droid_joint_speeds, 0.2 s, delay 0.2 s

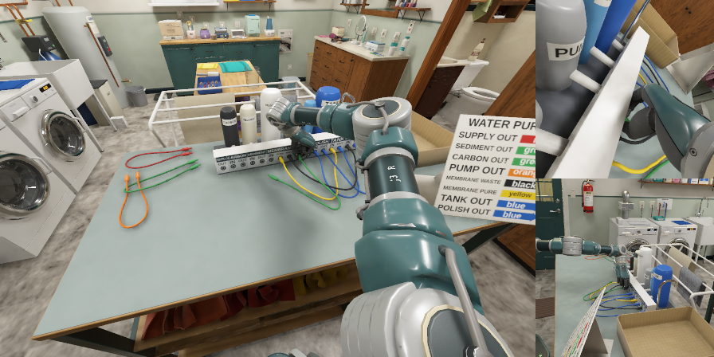R joints 102 55 -121 62 -104 91 -60, 559 -531 899, 2 3 -100, -38 -92 -4, 10, tips 14 34 124, 23 59 126, 7 59 124, -10 42 56, -22 42 51. Torso joints 646. Base. Head -36 43. Camera 120 -54 1373, 59 -43 -68, -59 -81 0

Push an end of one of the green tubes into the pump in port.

[0.02, 0.04, -0.01, 0.11, -0.04, 0.01, 0.17, 0.80, 0.000, -0.021, 0.001, 0.002, 0.026, 0.001, -0.001, 0.025, 0.001, 0.001, -0.006, 0.006, 0.000, 0.000, 0.000, 0.000, 0.000, 0.000, 0.00, 0.00, 0.00]
